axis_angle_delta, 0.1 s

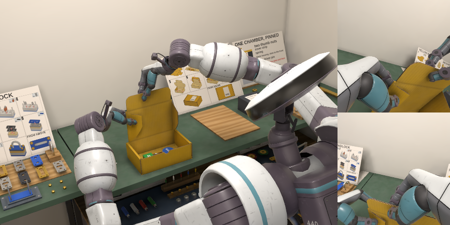R 868 77 1152, 2 43 -90, 100 -3 1, 0, tips 23 47 153, 30 63 155, 7 65 155. L 870 138 1053, -3 -87 -50, -100 4 0, 2, tips 21 -47 152, 29 -69 153, 6 -70 154. Base. Camera -561 690 1849, 80 -40 -45, -47 -88 -5

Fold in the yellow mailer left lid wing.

right position: 0.1 0.1 -0.9; rotation: -0.52 0.85 0.12 0.5; thumb: -0.1 2.6 -1.1; index: -0.2 -2.0 -0.9; middle: -0.1 -1.1 -0.6
left position: 0.2 0.0 -0.2; rotation: 0.05 0.97 0.25 0.1; gripper: 0.0; thumb: 0.3 -2.3 -0.9; index: 0.0 1.3 -0.5; middle: 0.1 0.7 -0.3
base: 0.0 0.0 0.0
